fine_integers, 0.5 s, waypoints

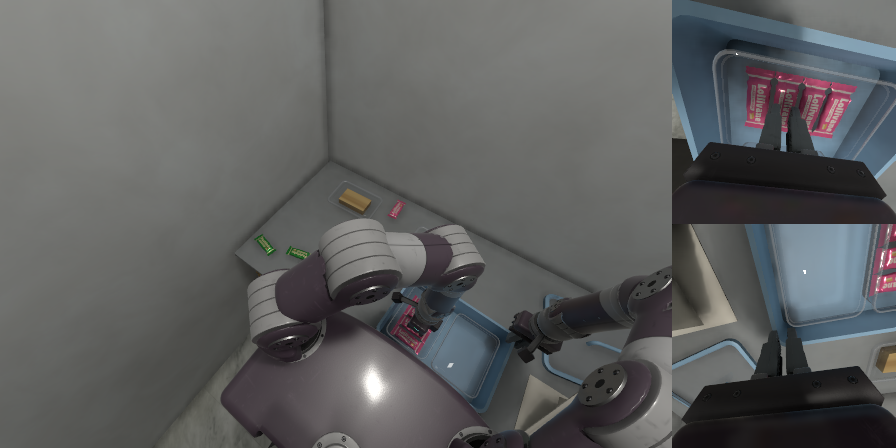R 414 -261 131, 0 0 -100, 5 100 0, 12. L 323 -30 53, 1 0 -100, 100 -6 1, 13. Base. Camera 1 40 936, 45 33 -83, 58 -81 0
41438,-26091,13149,814,31381,-4,1213,32286,-2984,5303,22821,21565,96,1343,0,0,0

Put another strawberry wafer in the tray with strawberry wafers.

41443,-26087,13147,814,31379,-21,1214,39288,-3287,4961,22807,21557,101,1343,-11,-14,0
